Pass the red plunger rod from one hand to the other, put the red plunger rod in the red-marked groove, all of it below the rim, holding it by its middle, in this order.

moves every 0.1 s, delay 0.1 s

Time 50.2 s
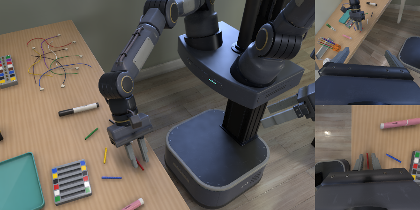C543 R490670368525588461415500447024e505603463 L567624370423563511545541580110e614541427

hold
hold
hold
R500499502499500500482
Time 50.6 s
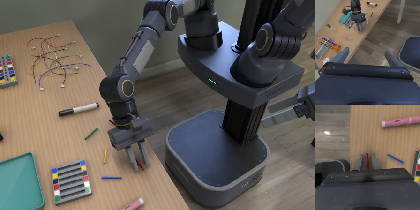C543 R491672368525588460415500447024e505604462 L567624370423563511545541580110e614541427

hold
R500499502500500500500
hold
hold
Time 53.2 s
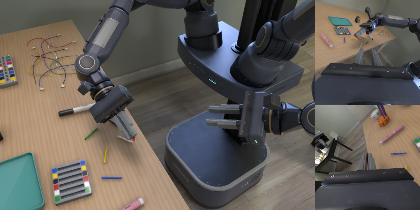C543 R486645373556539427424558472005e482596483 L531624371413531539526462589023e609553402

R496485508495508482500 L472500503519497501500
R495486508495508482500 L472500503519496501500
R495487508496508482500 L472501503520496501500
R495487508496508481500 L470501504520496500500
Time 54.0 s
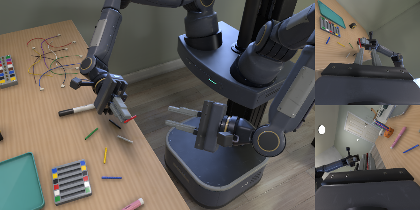C543 R482635379547501412456587478005e470600499 L507626373409507541519420557023e599564389

R496486508496509482500 L466502509520496499500
R496485508496509482500 L466502509520496499500
R496486507497507484500 L470501509517496499500
R498489506498506487500 L476501507513497499500
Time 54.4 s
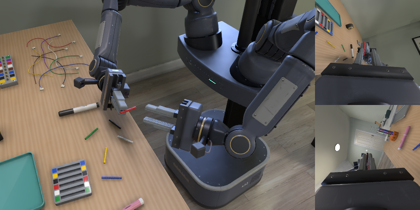C543 R480629381534486407478595477005e465606507 L493627376407497536515407532023e593570384

R499492504499504492500e495512508 L486501505508498499500
Re498506503 L494500503
hold
hold
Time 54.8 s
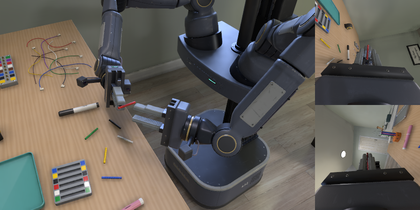C543 R479627382528482406486596477005e463609511 L487628378406495534514404523023e589572383

hold
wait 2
L501498502
hold
hold
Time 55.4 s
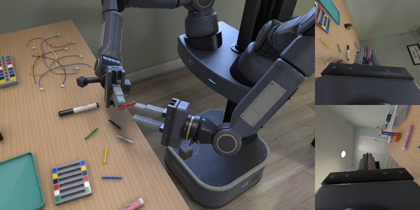C543 R479627382528482406486596477005e464609511 L487627378406495534514404523023e590572383

hold
L495500507
L489500513
L488499514
L491499511500500501500
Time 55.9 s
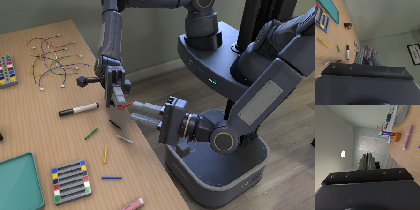C543 R479627382528482406486596477005e464609511 L485628380406495534514404523023e588572383

L494499508
L496499506
L498499503
hold
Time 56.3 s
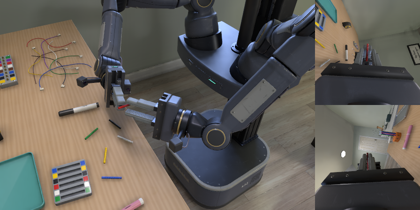C543 R479627382528482406486596477005e464609511 L482627383406494534515404523023e587573383

hold
L501499501500500500483
hold
hold
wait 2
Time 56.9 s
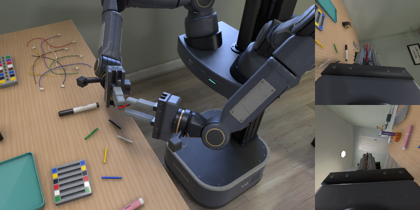C543 R479627382528482406486596477005e464609511 L482627383406494534515404523017e587573383

hold
L500499501500500500497
hold
hold
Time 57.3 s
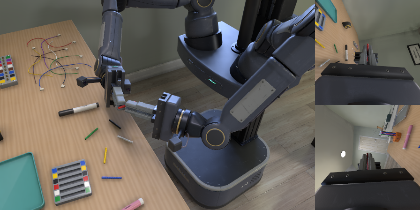C543 R479627382528482406486596477005e464609511 L482628383406494534514404523005e587573383

R501499501500500500519 L501499502500500500507
hold
hold
L500499501
L500499501
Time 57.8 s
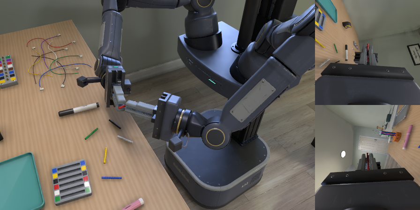C543 R479627382528482406486596477018e464609511 L482628383406494534514404523005e587573383

hold
R500499505 L499501499499500499500
R498498511 L496504495496500497500
R495497517 L491509491492501494500
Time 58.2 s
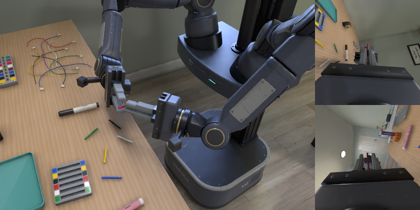C543 R479627383528482406486596477024e463609511 L482628383406495534514404523005e587573383

R494497524 L485513486488501491500
R493498527 L483515484486501489500
R493497529 L483514485485501488500
R493496528 L484513486485501487500
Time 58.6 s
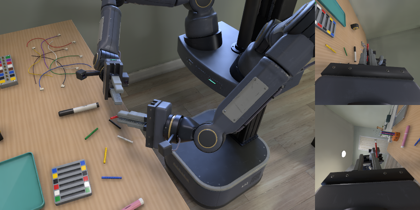C543 R477626391528482406486596477024e462607519 L476633378407510535504407537005e582573384

R493496528 L484512488484501487500
R493497528 L485511489485501488500
R493497529 L485511490485501488500
R494497525 L485512490485501487500
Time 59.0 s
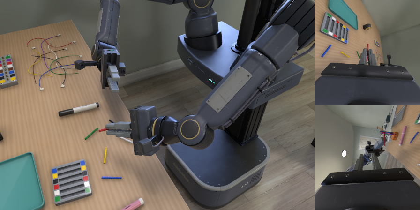C543 R473625402528482406486596477024e461603529 L470638372411533532489418556005e574571388

R496497519 L484512490484501487500
R498498512 L485512490485501488500
L484512490485502488500
L484513491485502488500
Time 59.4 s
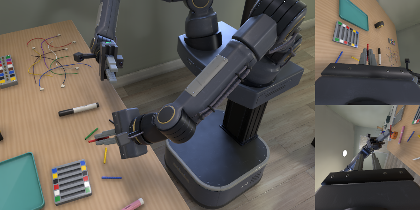C543 R471624410528482406486596477024e461600536 L463644368420555524478435573005e564570393

L484514490485501488500
L485514490485501488500
L484515489485501487500
L483516489485501487500
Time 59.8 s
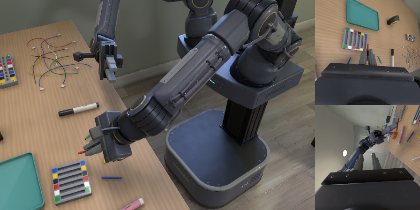C543 R471624411528482406486596477024e461600536 L456650363432572513470456585005e552573400

L483518488485501487500
L483519488485502488500
L482520487485502488500
L484518489486501489500
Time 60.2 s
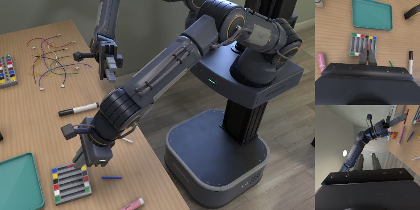C543 R471624411528482406486596477024e461600536 L449657358446584498466481592005e538582407

L489514492490501492500
L494508495494501495500
L498503497497500498500
L500500500
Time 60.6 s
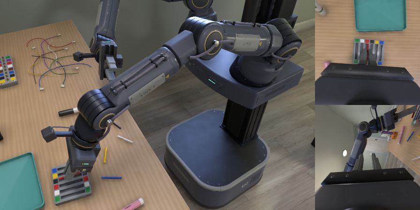C543 R471624411528482406486596477024e461600536 L443664354457589486467499594005e530595410

hold
hold
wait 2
R502500499 L502499500
hold
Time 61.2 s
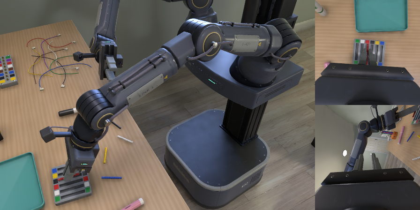C543 R471624411528482406486596477024e461600536 L443664354457589485467500594005e529595410

L502499500
hold
hold
L502504501
L502510500
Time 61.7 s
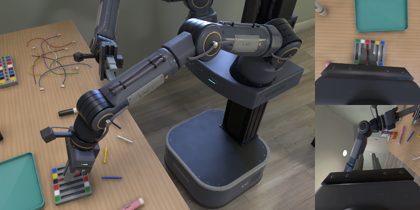C543 R471625410528482406486596477024e461600536 L443664354457589485467500594005e529595410

L502512500
L501510500
L501506501
L501504501
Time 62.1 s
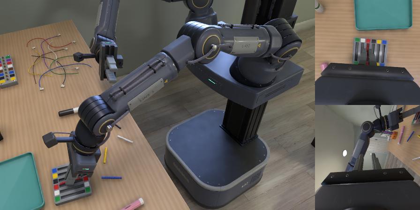C543 R471625410528482406486596477024e461600536 L443668354457589485467500594005e529597410

hold
hold
hold
L502499501500500500510
hold
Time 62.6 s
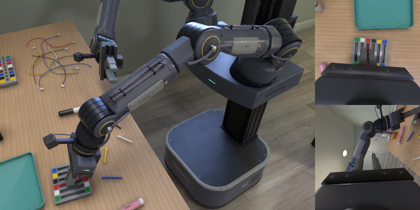C543 R471625410528482406486596477024e461600536 L443669354457589485467500594005e529597410

hold
hold
L501499500
hold
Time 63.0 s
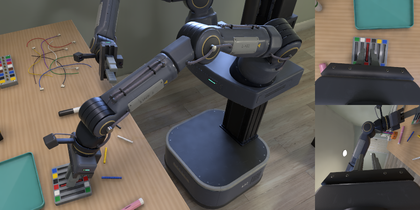C543 R471625410528482406486596477024e461600536 L443669354457589485467500594015e529597410

L501498500
L503493501
L504487502
L507475503
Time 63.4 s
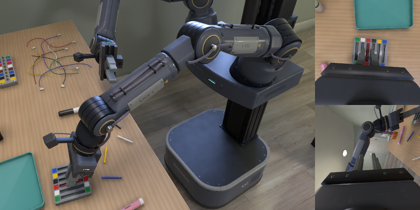C543 R471625410528482406486596477024e461600536 L444668354457589485467500594015e529597410

L509466504
L510459504
L510460504
L509465503
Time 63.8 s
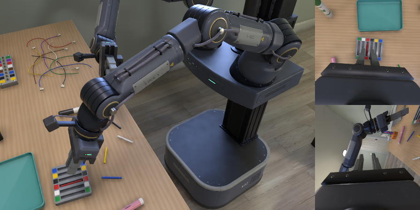C543 R471625410528482406486596477024e461600536 L447654355457589485467500594015e532587412

L507474502
L504485502
hold
L501499501
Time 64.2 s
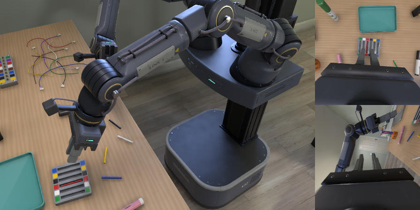C543 R471625410528482406486596477024e461600536 L449645356457589485467500594015e535580413

hold
hold
hold
hold
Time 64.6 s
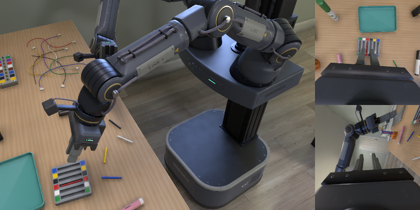C543 R471625410528482406486596477024e461600536 L449645356457589485467500594015e535580414

hold
hold
hold
hold
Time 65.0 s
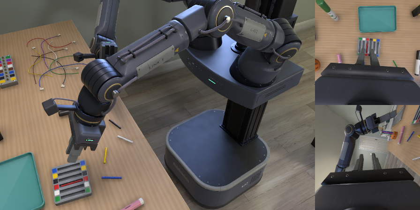C543 R471625410528482406486596477024e461600536 L449645356457589485467500594015e535580414

done
